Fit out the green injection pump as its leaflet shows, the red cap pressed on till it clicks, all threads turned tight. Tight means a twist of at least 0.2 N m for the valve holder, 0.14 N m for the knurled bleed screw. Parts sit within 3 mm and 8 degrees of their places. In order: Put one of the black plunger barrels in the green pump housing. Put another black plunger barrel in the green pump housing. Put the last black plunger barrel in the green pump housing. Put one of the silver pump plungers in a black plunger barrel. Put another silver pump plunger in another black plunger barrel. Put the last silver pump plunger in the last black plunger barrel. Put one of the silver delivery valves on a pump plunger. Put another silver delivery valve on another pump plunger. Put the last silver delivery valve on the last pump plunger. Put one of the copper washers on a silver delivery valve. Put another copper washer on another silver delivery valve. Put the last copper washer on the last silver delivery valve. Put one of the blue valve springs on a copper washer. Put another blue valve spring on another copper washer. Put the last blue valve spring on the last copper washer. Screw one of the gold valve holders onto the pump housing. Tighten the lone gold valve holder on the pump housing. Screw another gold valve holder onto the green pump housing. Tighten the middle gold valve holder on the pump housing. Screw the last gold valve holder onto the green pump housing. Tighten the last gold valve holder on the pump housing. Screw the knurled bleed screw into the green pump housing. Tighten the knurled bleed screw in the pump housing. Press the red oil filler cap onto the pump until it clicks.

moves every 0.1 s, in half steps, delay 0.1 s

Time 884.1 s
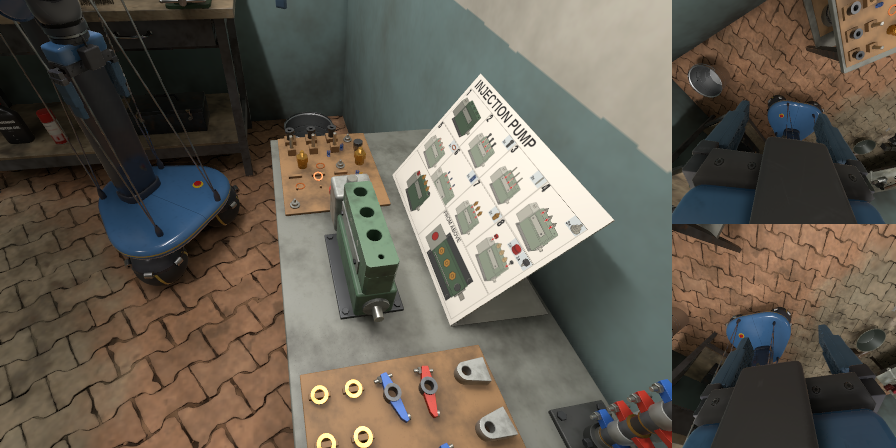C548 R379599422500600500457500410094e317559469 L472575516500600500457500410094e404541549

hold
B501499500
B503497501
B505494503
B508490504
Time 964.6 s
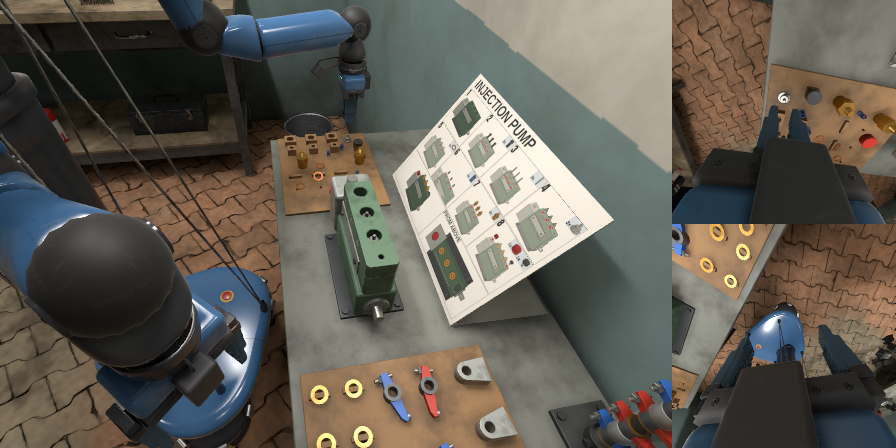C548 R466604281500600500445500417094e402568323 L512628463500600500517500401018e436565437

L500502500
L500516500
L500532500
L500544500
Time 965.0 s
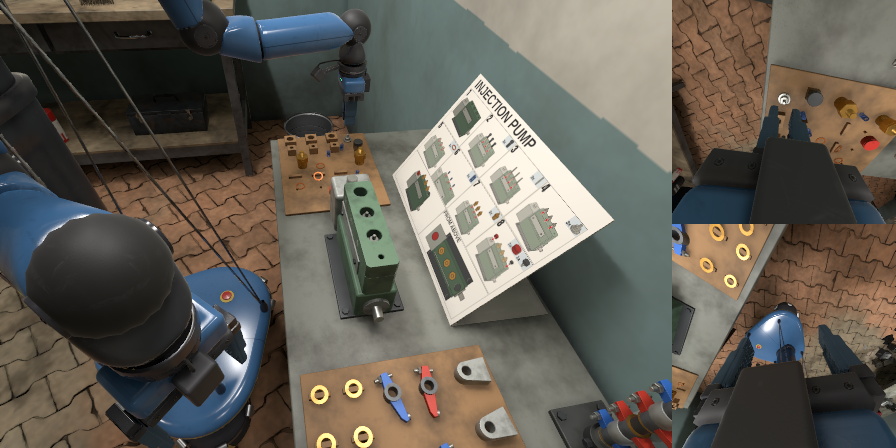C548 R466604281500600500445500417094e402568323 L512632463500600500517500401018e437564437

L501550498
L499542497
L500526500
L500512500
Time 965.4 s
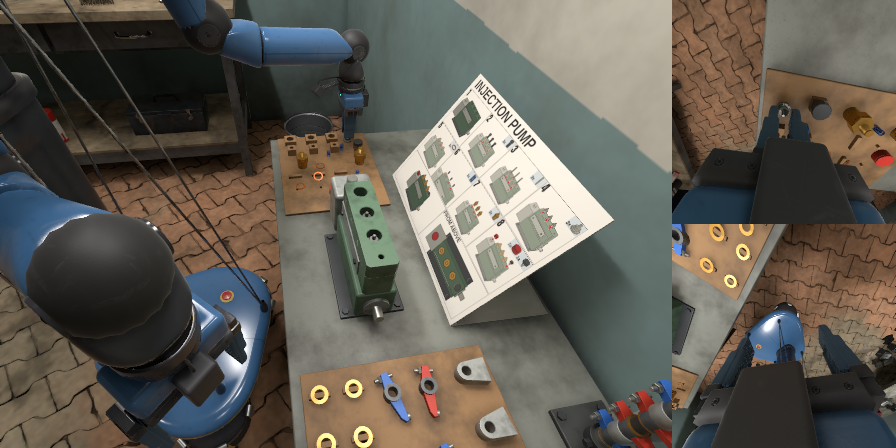C548 R466604281500600500445500417094e402568323 L512641463500600500517500401018e438564437

hold
hold
L500498500500500500482
hold
hold
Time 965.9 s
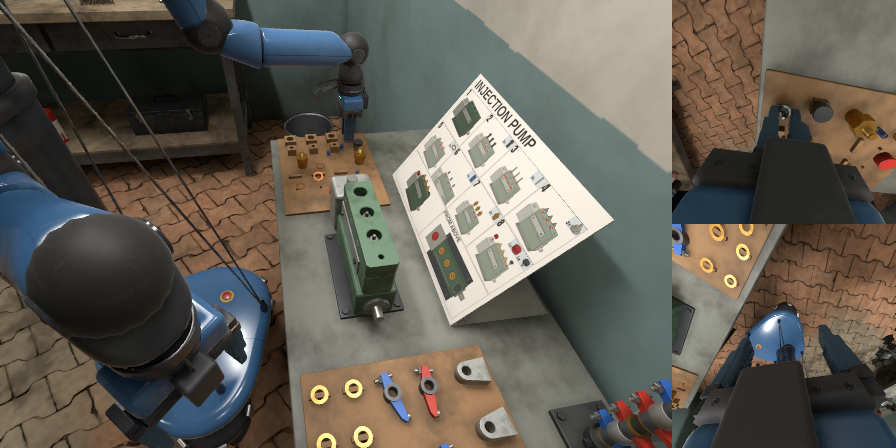C548 R466604281500600500445500417094e402568323 L512642463500600500517500401018e438564437

hold
hold
hold
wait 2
L501484498
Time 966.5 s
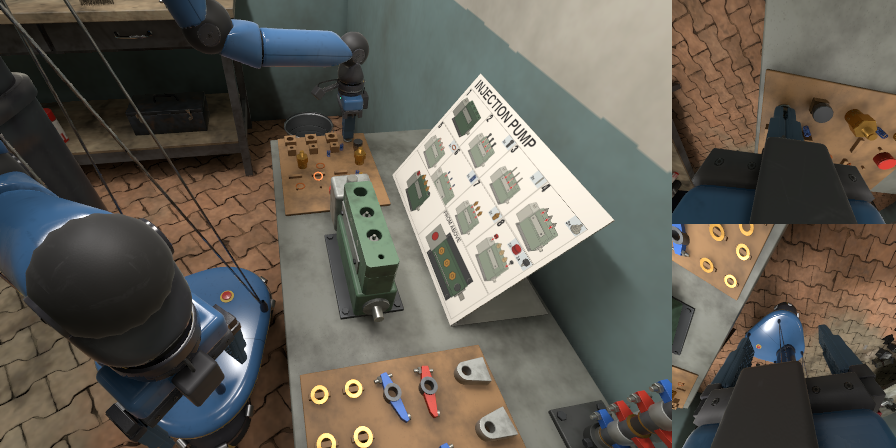C548 R466604281500600500445500417094e402568323 L512642463500600500517500401005e438564437

L501464492
L499450468
L499444444
L500448423
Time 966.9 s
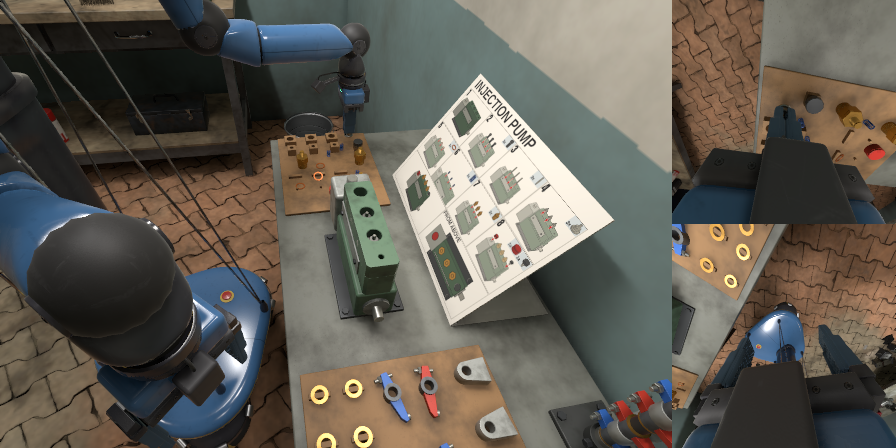C548 R466604281500600500445500417094e402568323 L512632456500600500517500401005e435565435

L501456409
L500462404
L502464405
L500464404
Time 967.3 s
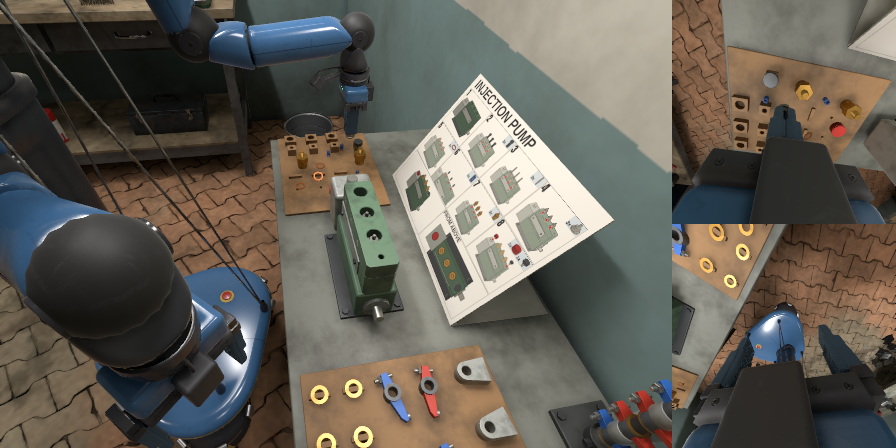C548 R466604281500600500445500417094e402568323 L512623436500600501517501401005e432566430

L500462404
L501462403
L501462403
L500462404
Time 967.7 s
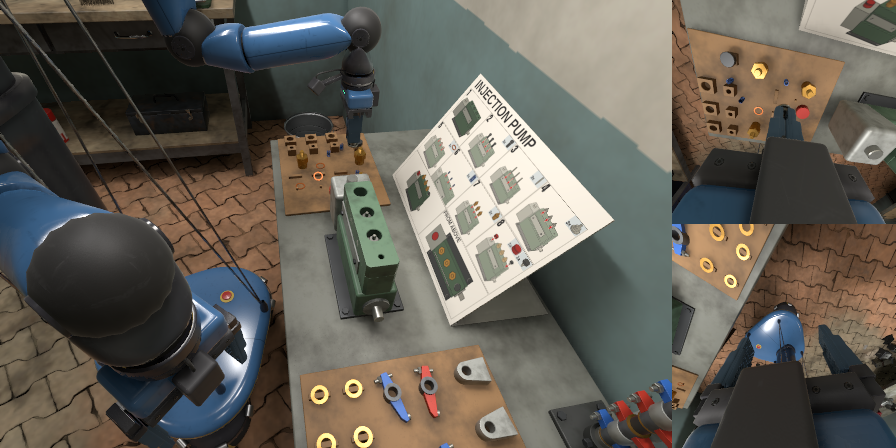C548 R466604281500600500445500417094e402568323 L513615417500600501517501401005e434566425

L502462405
L503462403
L503462403
L500462404
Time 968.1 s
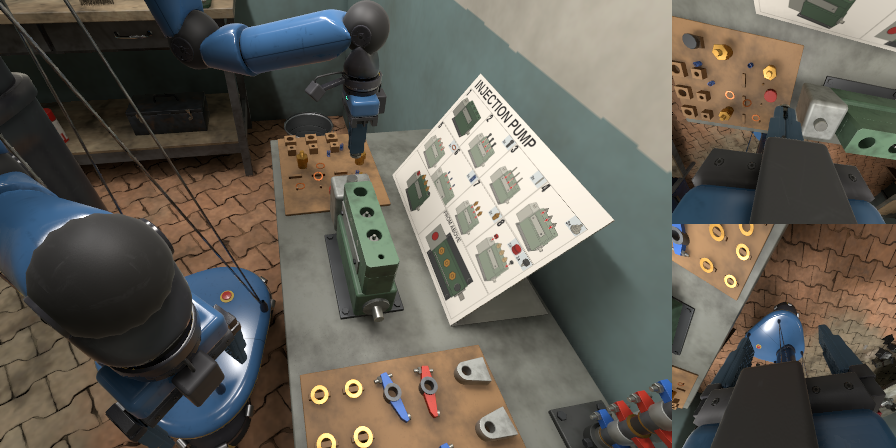C548 R466604281500600500445500417094e402568323 L513607396500600501517501401005e439564419

L500464404
L502476407
L501488415
L501494437
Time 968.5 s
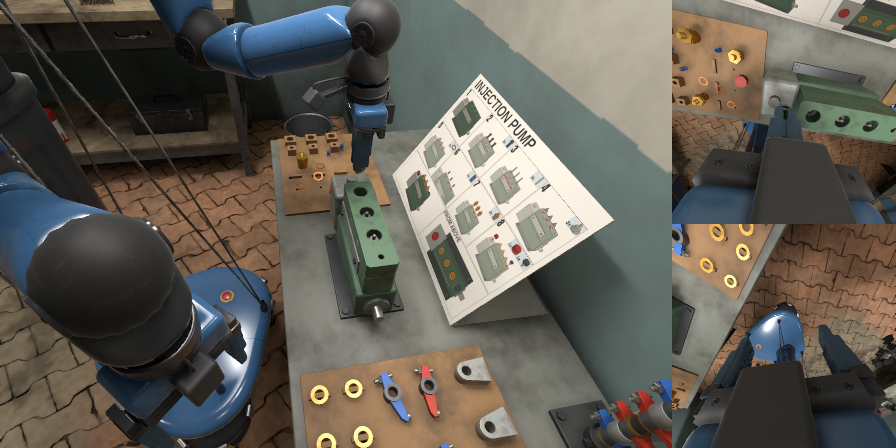C548 R466604281500600500445500417094e402568323 L513601376500600501517501401005e445560410

L500498458
L501500479
hold
hold
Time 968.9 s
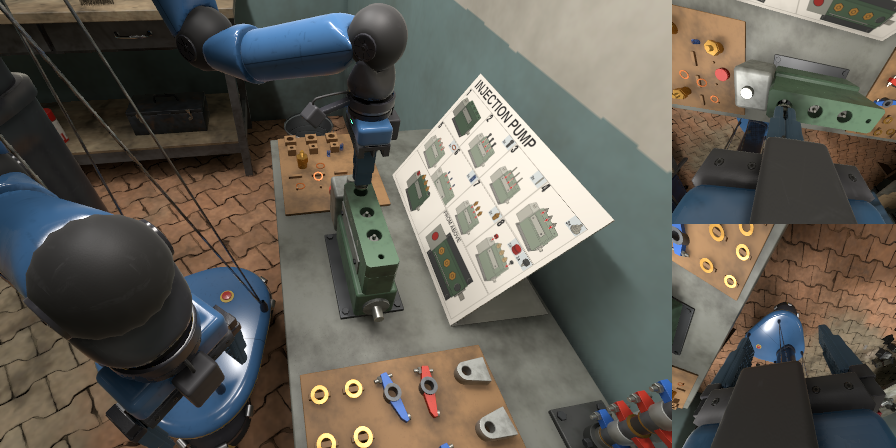C548 R466604281500600500445500417094e402568323 L514601367500600500517500401005e447559407

L499498502
hold
L500504500
L500512500
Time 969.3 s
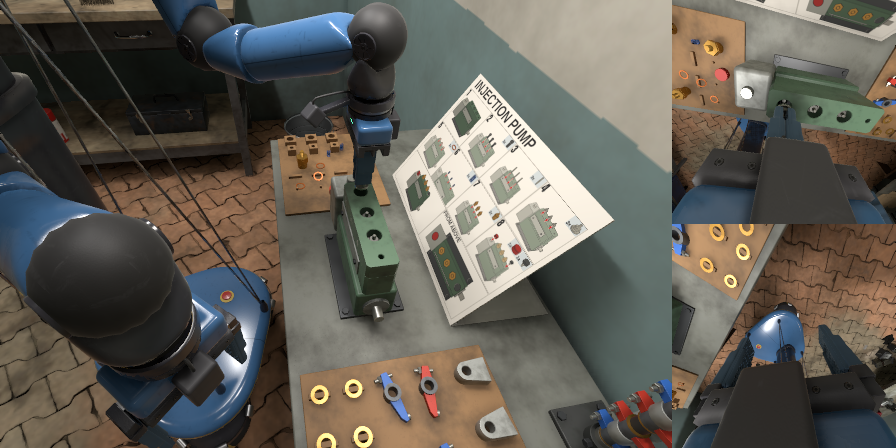C548 R466604281500600500445500417094e402568323 L514601368500600500517500401005e447559408

L499516502
L499518502
L500518500
L498516499
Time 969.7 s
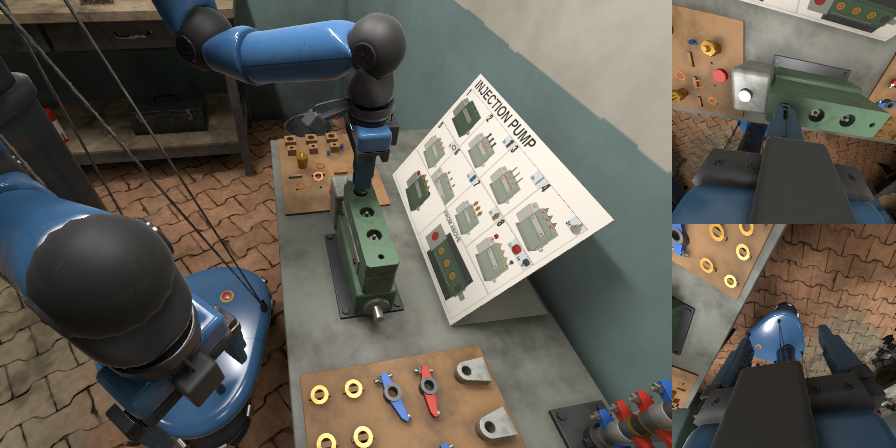C548 R466604281500600500445500417094e402568323 L514604368500600500517500401005e446559408

L500514500
hold
hold
hold
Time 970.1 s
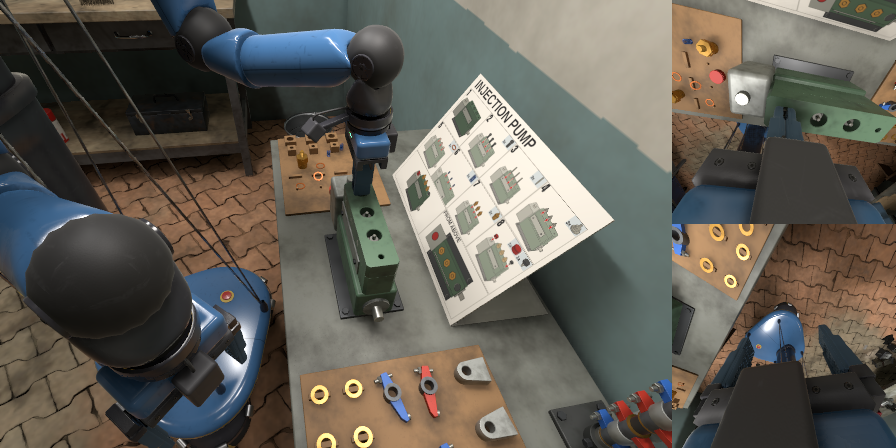C548 R466604281500600500445500417094e402568323 L514607368500600500517500401005e446559408

hold
L500500500500500500510
L500500500500500500508
hold
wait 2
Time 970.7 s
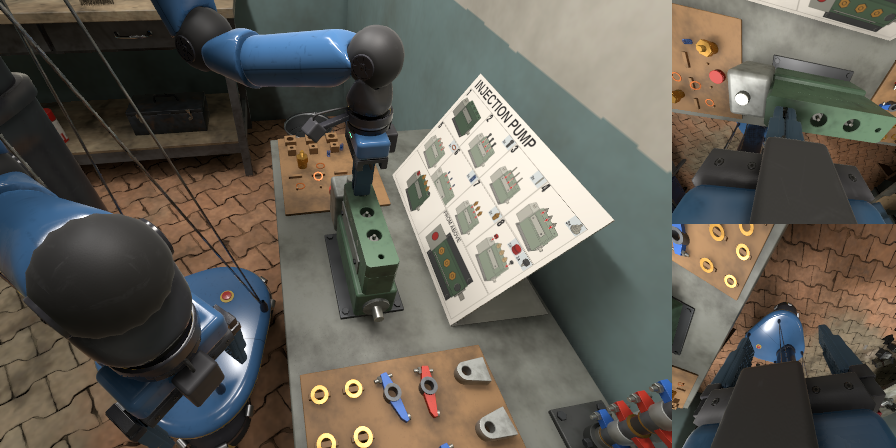C548 R466604281500600500445500417094e402568323 L514607368500600500517500401013e446559408

hold
hold
hold
L497486509
L492476523500500500520
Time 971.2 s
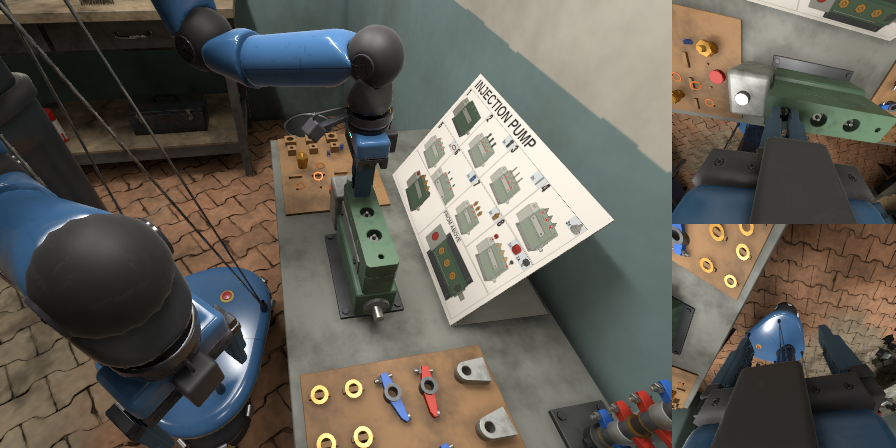C548 R466604281500600500445500417094e402568323 L513605368500600500517500401013e445559408

L485484548
L478498573
L475516589
L472528596
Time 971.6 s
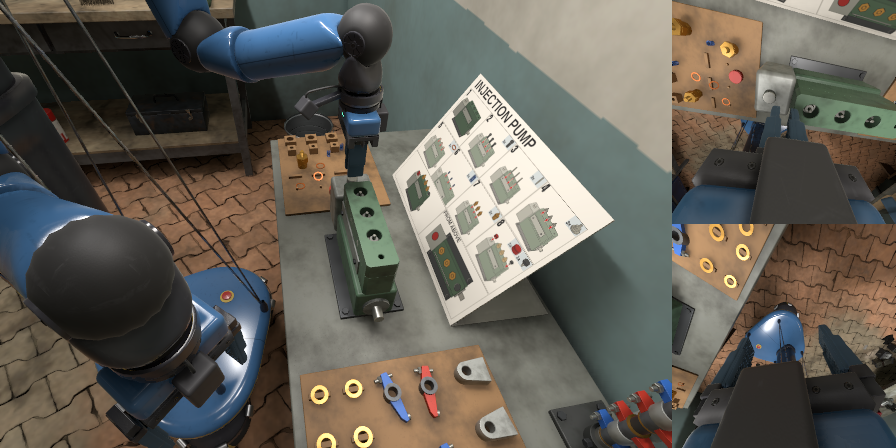C548 R466604281500600500445500417094e402568323 L508606385500600500517500401033e438563416

L470536595
L471542594
L471546592
L471546592
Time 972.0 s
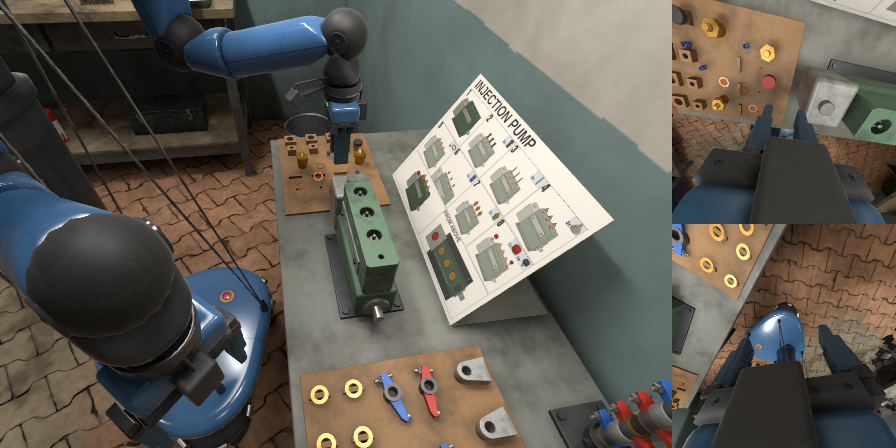C548 R466604281500600500445500417094e402568323 L503614404500600500517500401033e426567424

L473544592
L473546592
L473544588
L475540580
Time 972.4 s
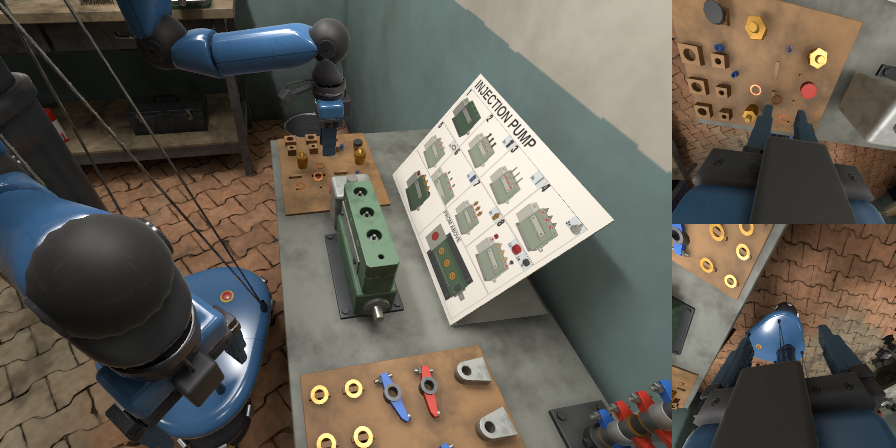C548 R466604281500600500445500417094e402568323 L496624424500600499517499401033e417568428

L483530560
L488520538
L495508519
hold
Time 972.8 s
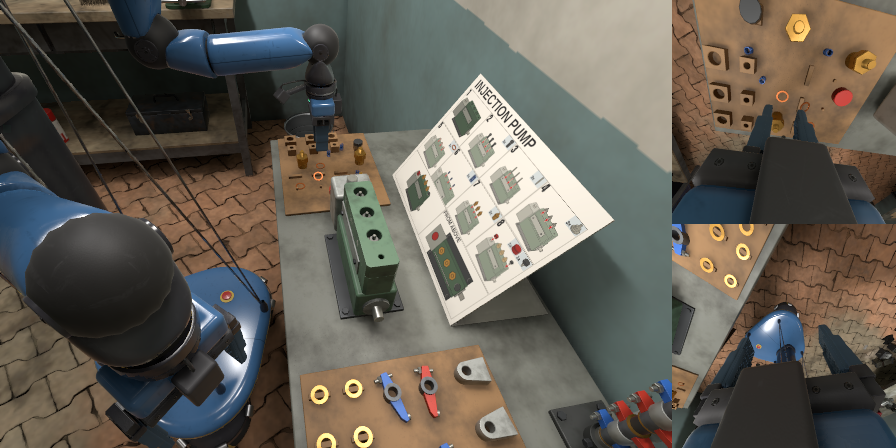C548 R466604281500600500445500417094e402568323 L493628433500600500517500401033e414568428

hold
hold
L500512500
L500528500
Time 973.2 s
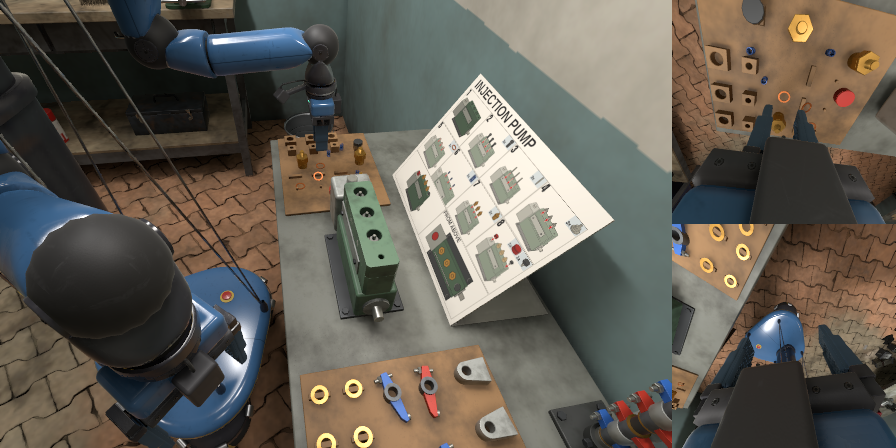C548 R466604281500600500445500417094e402568323 L493630433500600500517500401033e414568428

L500544500
L500554500
L500552500
L500542500
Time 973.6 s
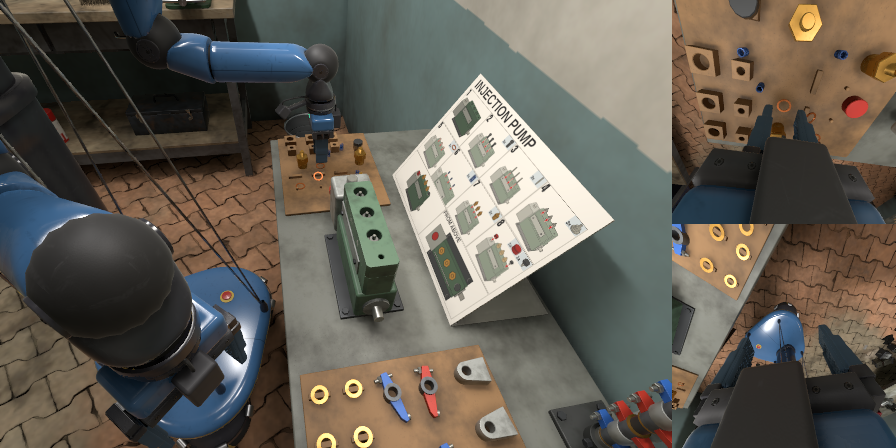C548 R466604281500600500445500417094e402568323 L493640433500600500517500401033e415568428

L500530500
L500520500
L500510500
hold
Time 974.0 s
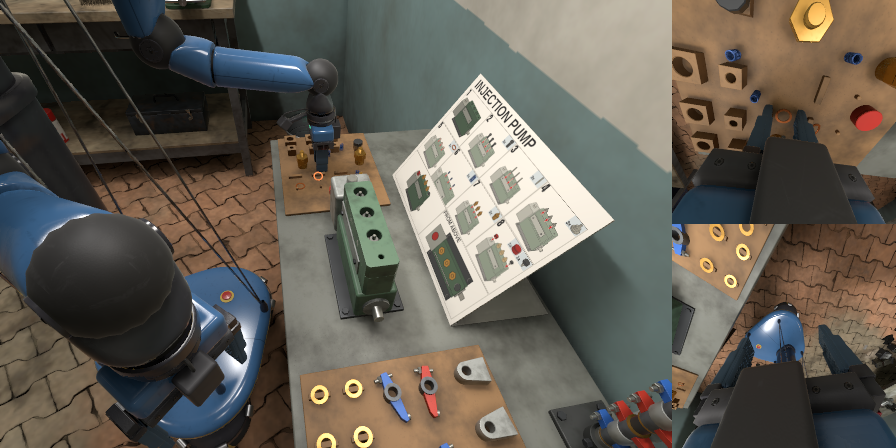C548 R466604281500600500445500417094e402568323 L494645433500600500517500401033e416568428

L498502499500500500488
hold
hold
hold
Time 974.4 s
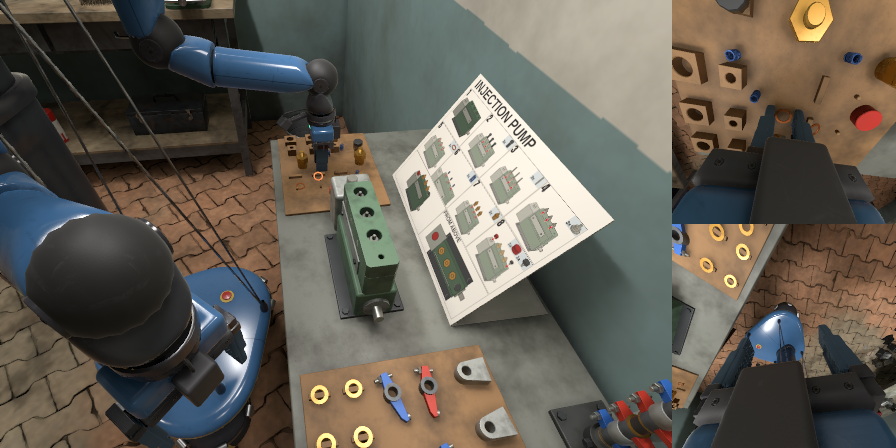C548 R466604281500600500445500417094e402568323 L493645433500600500517500401023e416568428

hold
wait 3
L501486498500500500496
L503466492500500500509
L508450473
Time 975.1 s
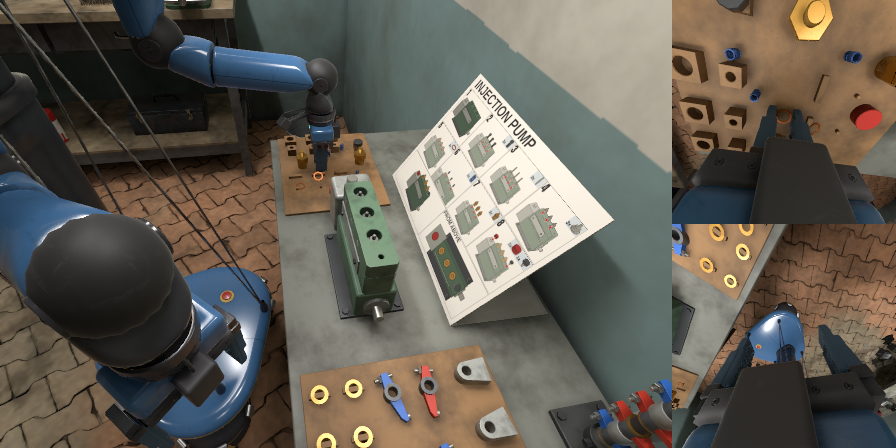C548 R466604281500600500445500417094e402568323 L494643433500600500517500401023e415568428

L512442449
L518438432
L521438423
L521436418
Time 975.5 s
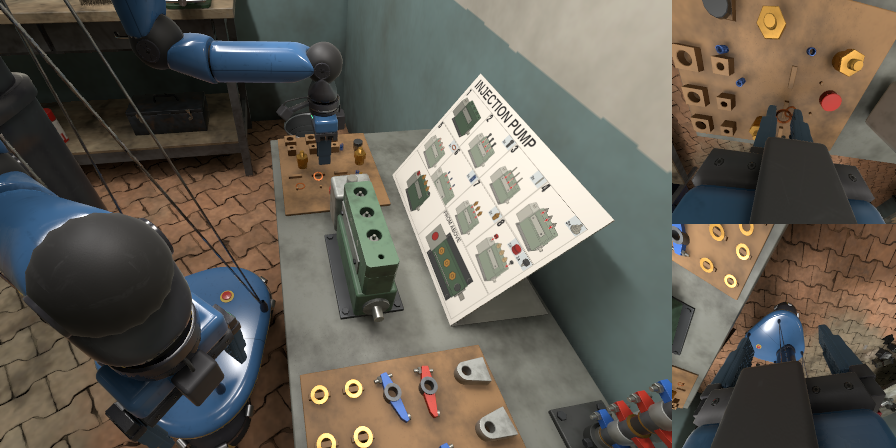C548 R466604281500600500445500417094e402568323 L497628419500600501517501401023e418568428

L521434418
L521434418
L523436419
L524442415
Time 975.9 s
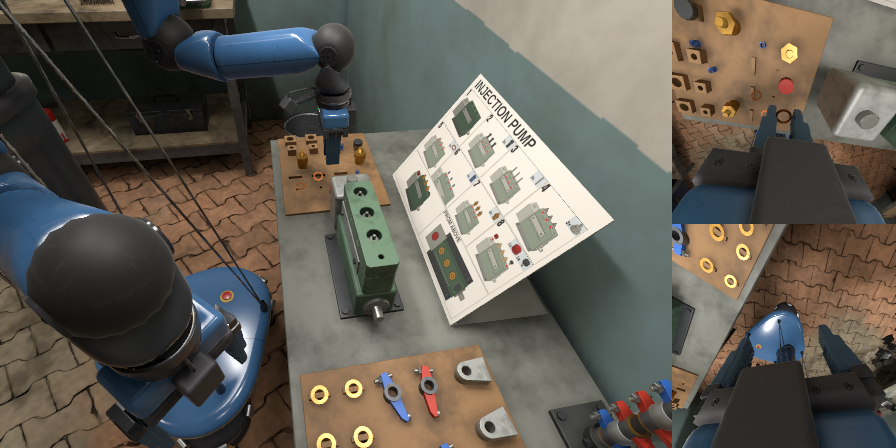C548 R466604281500600500445500417094e402568323 L502616403500600501517500401023e427567424

L524450411
L525458407
L526466403
L525480401
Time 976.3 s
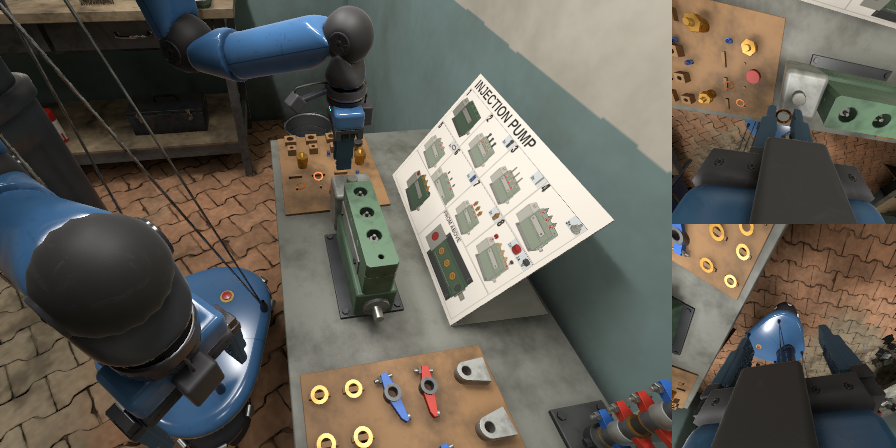C548 R466604281500600500445500417094e402568323 L508605380500600501517501401023e438563415

L526492399
L526498399
L528500399
L526500403
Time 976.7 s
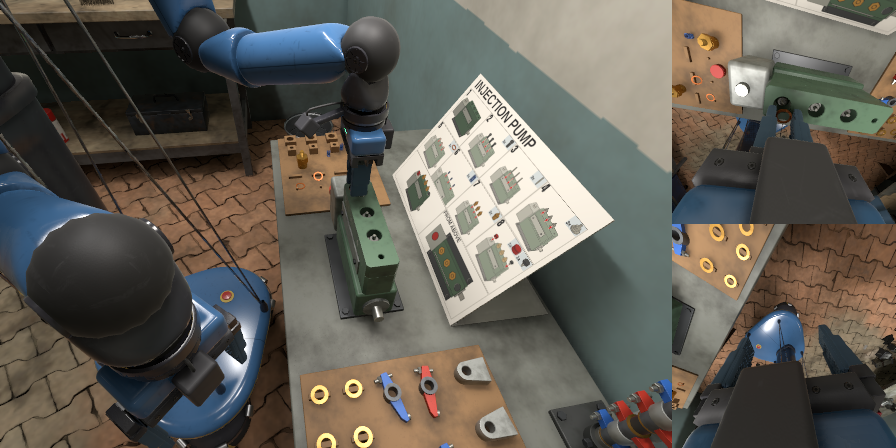C548 R466604281500600500445500417094e402568323 L513604361500600501517501401023e449556403

L524498411
L517498434
L511500457
L505500481
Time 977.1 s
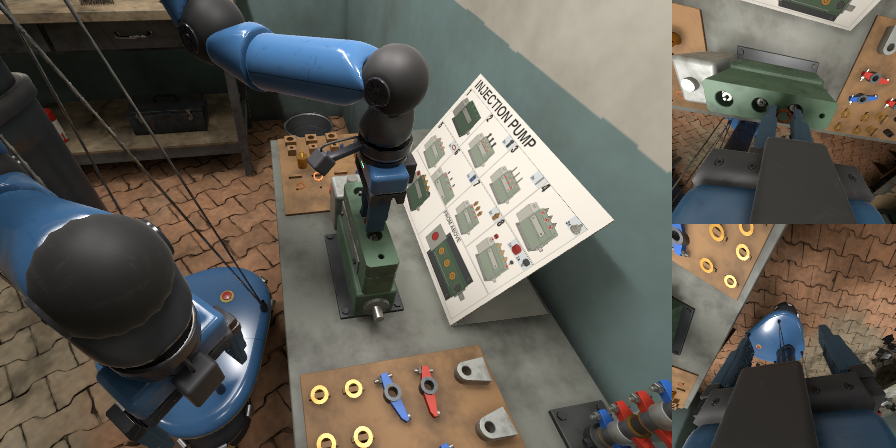C548 R466605280500600500445500417094e402568323 L518604344500600501517501401023e456549393

hold
hold
hold
L502506501
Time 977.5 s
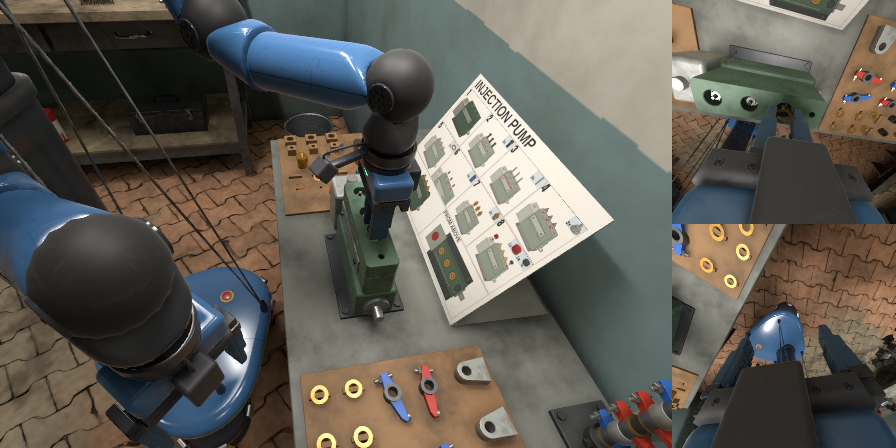C548 R466604281500600500445500417094e402568323 L518604342500600500517500401023e456548392

L503514499
L502516501
L500512500
L500506500
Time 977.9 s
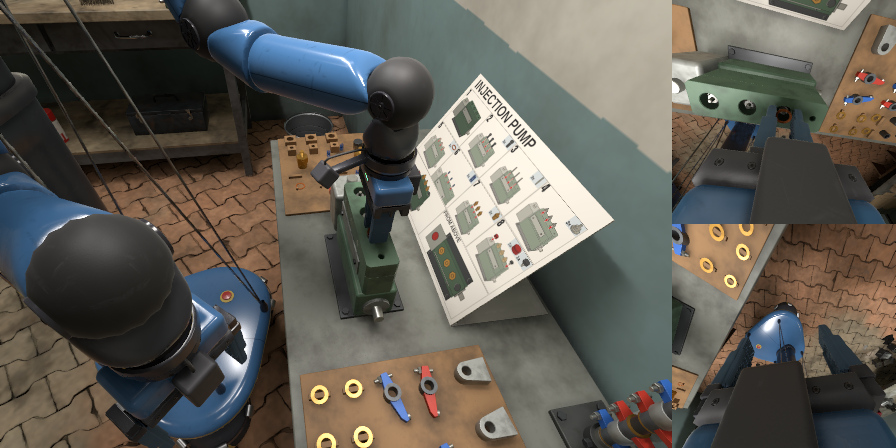C548 R466605281500600500445500417094e402568323 L518606342500600500517500401023e456548392

L500502500
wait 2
L500500500500500500510
L500500500500500500507
hold
